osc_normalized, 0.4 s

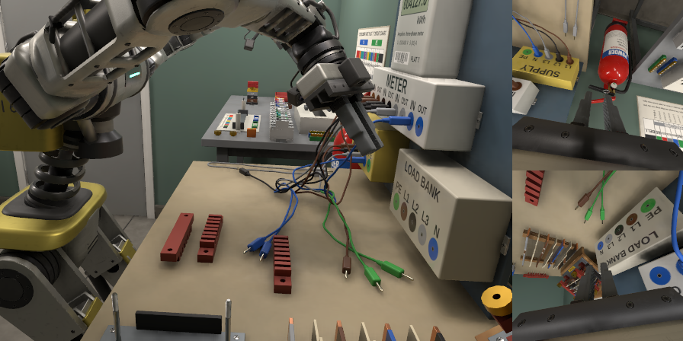R 492 -245 201, 45 -48 -75, 72 69 0, 12. L 483 326 266, 64 -5 -77, 8 100 0, 21. Base. Camera 306 -764 334, 5 95 -32, 100 -4 4

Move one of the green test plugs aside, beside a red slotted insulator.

[0.066, -0.076, -0.562, 0.013, 0.008, -0.278, 0.89, 0.000, 0.000, 0.000, 0.000, 0.000, 0.000, 0.62, 0.000, 0.000, 0.000]
